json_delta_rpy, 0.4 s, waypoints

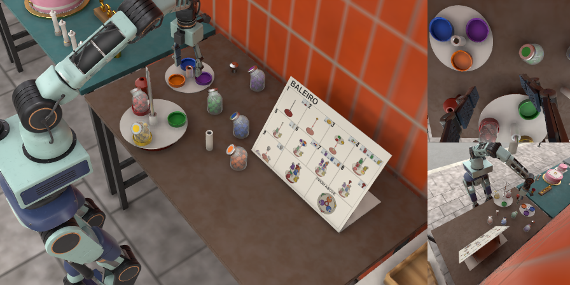R 605 156 175, -1 0 -100, 29 -96 0, 80. Base. Camera -202 -1103 1463, 39 53 -75, 81 -59 0

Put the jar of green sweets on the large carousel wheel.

{"arm": {"position": {"x": 38.2, "y": -67.7, "z": -19.6}, "rotation": {"roll": 0.3, "pitch": -0.8, "yaw": 29.6}}}
